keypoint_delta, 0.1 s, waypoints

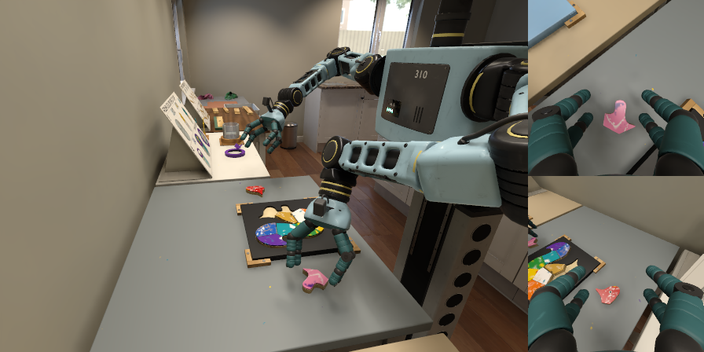R -21 263 849, -52 57 -63, -77 0 64, 79, tips 19 -48 131, 19 48 131, -19 48 131, -19 -48 131. L 98 368 397, -27 85 -45, -86 0 52, 67, tips 19 42 131, 19 -42 131, -19 -41 131, -19 42 131. Base. Camera 422, 0 41 91, 100 -1 0

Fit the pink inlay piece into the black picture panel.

R500500500503501497496500503t500500500i500500500m500500500r500500500 L500503499506499497496500504t500495500i500506500m500505500r500494500 B500500500
